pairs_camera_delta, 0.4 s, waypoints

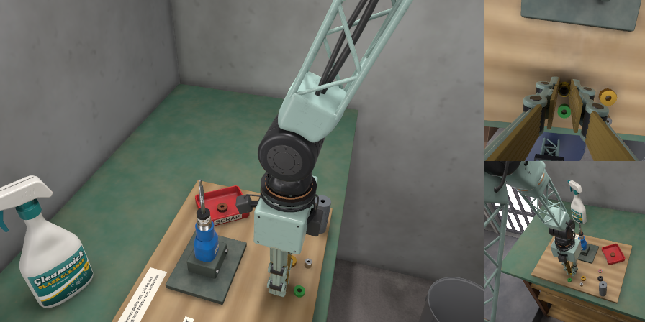R 76 241 786, 0 79 62, 33 -58 74, 17. Camera 727, 0 -78 -62

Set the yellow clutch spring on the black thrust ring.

position x=-36 y=-117 z=-77 rotation rx=+0.2 ry=+0.0 rz=+0.0 grip=-4
